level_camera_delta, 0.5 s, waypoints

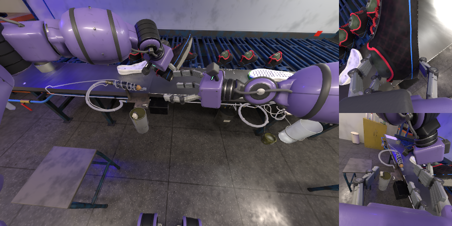R 16 262 335, -87 28 41, 40 -7 91, 91. L -14 306 545, 21 76 62, 84 18 -51, 100. Camera 424, 0 77 64, 100 0 0

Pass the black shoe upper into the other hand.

R610386522492490460537 L551497500537518527490
